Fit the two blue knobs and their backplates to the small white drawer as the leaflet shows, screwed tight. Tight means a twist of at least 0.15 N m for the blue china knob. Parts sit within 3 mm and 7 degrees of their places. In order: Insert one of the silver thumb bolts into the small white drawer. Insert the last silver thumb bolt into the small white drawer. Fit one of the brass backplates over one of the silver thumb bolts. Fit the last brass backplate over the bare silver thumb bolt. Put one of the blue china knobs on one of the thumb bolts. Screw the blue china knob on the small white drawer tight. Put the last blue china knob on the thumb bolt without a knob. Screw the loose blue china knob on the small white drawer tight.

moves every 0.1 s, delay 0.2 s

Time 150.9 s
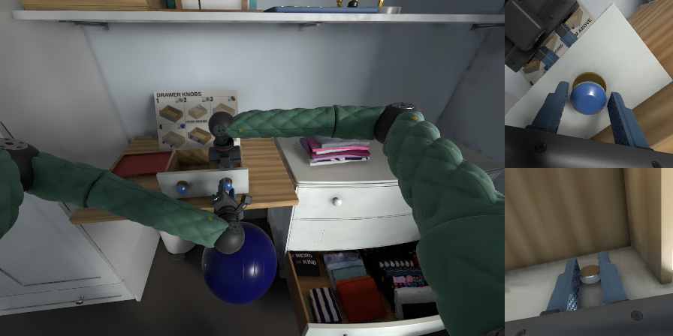C535 R477620400500600500599500512023e600553375 L479617388488501599570571508046e371564329

L499499499508500442500e481567473
L499498498508500443500
L500498498508501443500e490560472
L500499498508501443500
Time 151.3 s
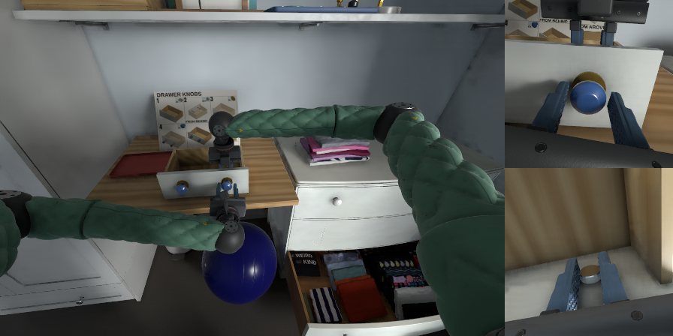C535 R477620400500600500599500512023e600553375 L478617388487501599599497513046e364591318

L500499499508500443500e499559471
L500499498508500442500
L500499498508500443500e506555470
L500499498508500443500
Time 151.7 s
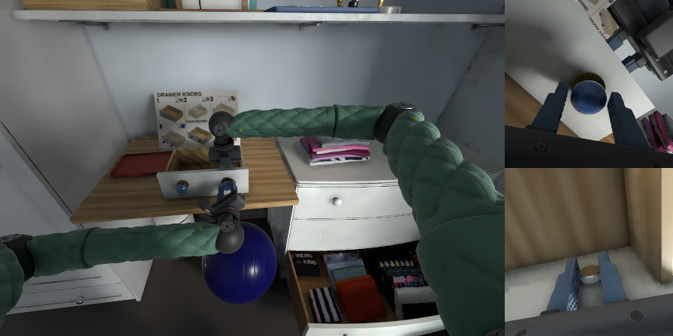C535 R477620400500600500599500513023e601553375 L479617388488501599565425508046e363615307

L500499499508500442500e513552469
L500499499508500442500
L499499498506500454500e514539474
L500499498503500476500
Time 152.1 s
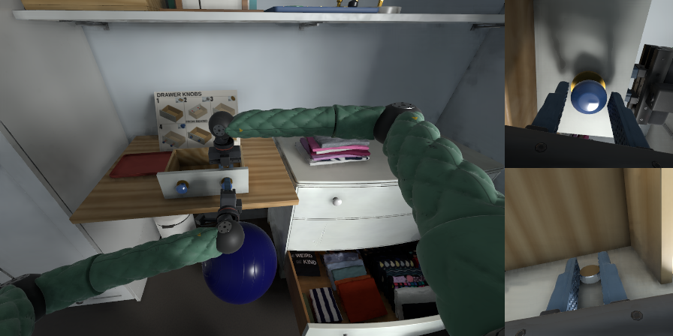C535 R477620400500600500599500512023e600553375 L479617388488500599490401499046e368636294

hold
L500499499
hold
hold
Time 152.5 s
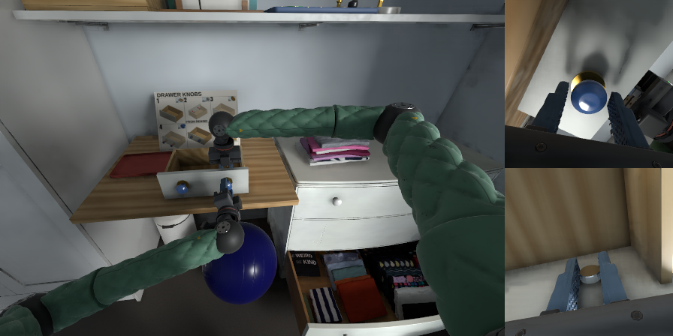C535 R477620401500600500599500512023e600553375 L478617388488500599469405497046e370642291

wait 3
L499499499501500500460
L499499499501500500460
L499499498500500500460
hold
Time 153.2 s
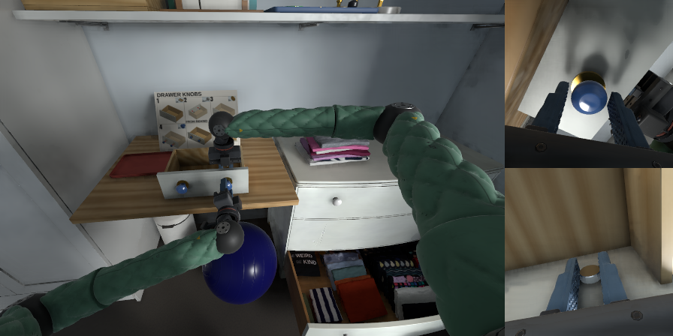C535 R477620401500600500599500512023e600553375 L478617388488499599469405496038e370642291

L500499499498500512500
L500499499496500534500e488470519
L500499499494500551500
L500499499493500557500e484447532
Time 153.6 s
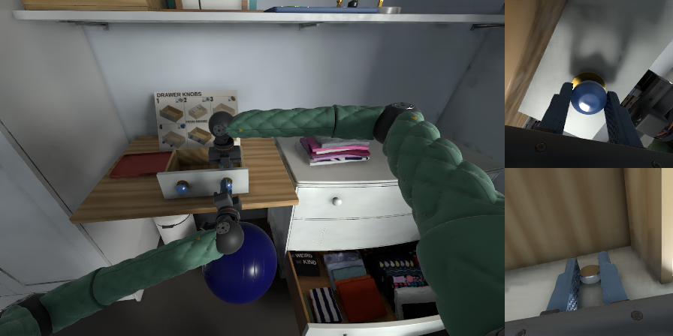C535 R477620401500600500599500512023e600553375 L478617388488500599480402497037e368637294

L500499499493500557500
L500499499492500557500e491444531
L500499499492500557500
L499499499492499558500e498441530
